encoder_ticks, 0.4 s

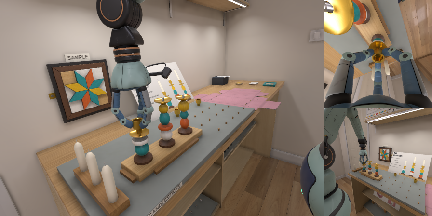R joints -26 23 110 -4 41 -91, 406 199 955, 0 0 -100, -49 87 0, 23, tips 0 -19 146, 18 9 146, -16 9 146. Torso joints 287. Base. Camera 87 421 1109, 68 -67 -31, -72 -69 -9
1757,2307,3294,1997,2519,1014,23,0,-19,146,18,9,146,-16,9,146,287,0,0,2048

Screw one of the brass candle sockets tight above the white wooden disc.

1756,2309,3292,1996,2523,1644,8,0,-7,141,1,1,138,-1,1,138,287,0,0,2048
